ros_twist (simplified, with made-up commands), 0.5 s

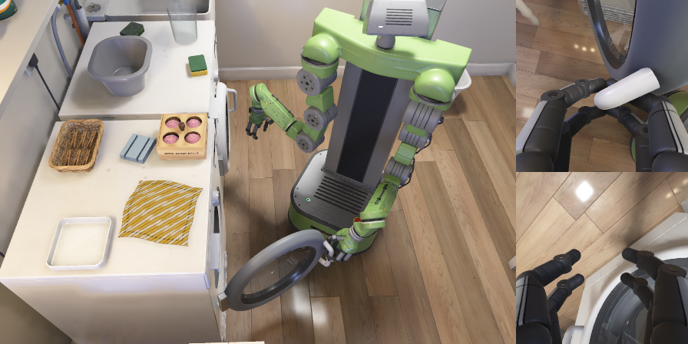R 9 -481 430, 0 -3 -100, 99 -17 0, 50, tips 18 -33 146, 18 33 147, -18 33 147, -18 -33 146. L 479 93 465, 33 -36 -87, -75 -67 -1, 0, tips 18 11 142, 18 -2 140, -18 0 139, -18 10 144. Base. Camera 1233 181 1914, -54 -29 -79, -48 88 0

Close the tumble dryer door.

right_twist: {linear: {x: -0.001, y: 0.000, z: 0.000}, angular: {x: 0.00, y: 0.00, z: 0.00}}
right_gripper: {position: 0.051}
right_thumb: {thumb_x: 0.000, thumb_y: 0.000, thumb_z: 0.000}
right_index: {index_x: 0.000, index_y: 0.000, index_z: 0.000}
right_middle: {middle_x: 0.000, middle_y: 0.000, middle_z: 0.000}
right_ring: {ring_x: 0.000, ring_y: 0.000, ring_z: 0.000}
left_twist: {linear: {x: -0.115, y: -0.204, z: 0.000}, angular: {x: -0.06, y: -0.05, z: 0.32}}
left_gripper: {position: 0.000}
left_thumb: {thumb_x: 0.000, thumb_y: 0.000, thumb_z: 0.000}
left_index: {index_x: 0.000, index_y: 0.000, index_z: 0.000}
left_middle: {middle_x: 0.000, middle_y: 0.000, middle_z: 0.000}
left_ring: {ring_x: 0.000, ring_y: -0.003, ring_z: -0.001}
cmd_vel: {linear: {x: 0.000, y: 0.000}, angular: {z: 0.000}}
